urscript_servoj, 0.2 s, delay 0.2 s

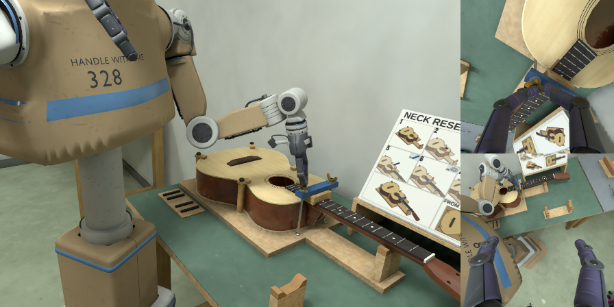R joints 125 48 -42 144 -84 46 -102, 232 -164 586, 32 46 -83, 69 -71 -13, 126, tips 0 -74 146, 0 74 147. L joints 18 -6 26 104 -33 -107 -79, 421 349 196, 24 3 -97, -9 100 1, 4, tips 0 17 146, 0 -3 141. Torso joints 758. Base. Camera 579 -573 612, -37 86 -35, 91 41 4
servoj([2.1746, 0.8385, -0.7400, 2.5140, -1.4590, 0.7980, -1.7822]) # right
rq_move(0) # right
set_thumb([0.000, -0.074, 0.146]) # right
set_index([0.000, 0.074, 0.147]) # right
servoj([0.3169, -0.1076, 0.4475, 1.8130, -0.5687, -1.8628, -1.3769]) # left
rq_move(248) # left
set_thumb([0.000, 0.017, 0.146]) # left
set_index([0.000, -0.003, 0.141]) # left
set_torso([0.758])
set_base([0.000, 0.000, 0.0000])

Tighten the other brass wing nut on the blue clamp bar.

servoj([2.1778, 0.8390, -0.7370, 2.5153, -1.4576, 0.8023, -1.7783]) # right
servoj([0.3665, -0.1639, 0.5674, 1.7835, -0.8491, -1.8875, -2.1086]) # left
rq_move(185) # left
set_thumb([0.000, 0.019, 0.147]) # left
set_index([0.000, -0.034, 0.150]) # left
set_base([0.000, 0.000, 0.0003])
